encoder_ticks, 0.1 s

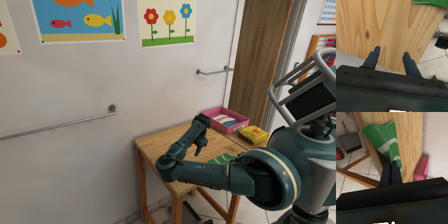R joints 53 30 -106 135 -13 -107 10, 360 -86 42, 85 -2 -53, 53 0 85, 4. L joints 73 35 -70 109 66 -98 -23, 476 121 137, 26 -1 -97, -97 2 -26, 56. Torso joints 412. Base. Camera -155 694 762, 76 -49 -43, -54 -84 1
2648,2395,847,3580,1897,827,2159,4,2882,2447,1255,3289,2800,932,1782,56,412,0,0,2048

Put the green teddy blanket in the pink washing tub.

2701,2419,940,3622,2057,833,2119,5,2882,2447,1255,3288,2801,931,1782,56,412,0,0,2048
